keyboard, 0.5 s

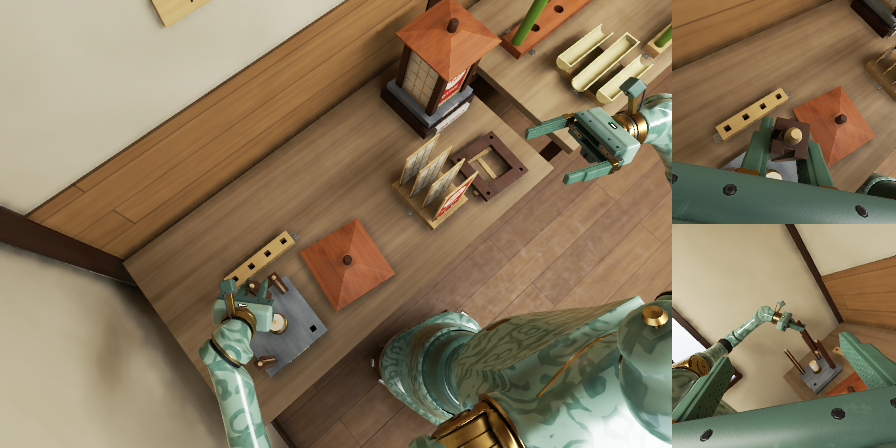R 384 648 329, -95 7 -30, -26 36 90, 110. L -169 889 132, 8 74 66, 99 0 -12, 24. Base. Camera 1215, 1 96 29, 100 -1 0

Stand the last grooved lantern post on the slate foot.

L> d52 f19 s31 e20 x24
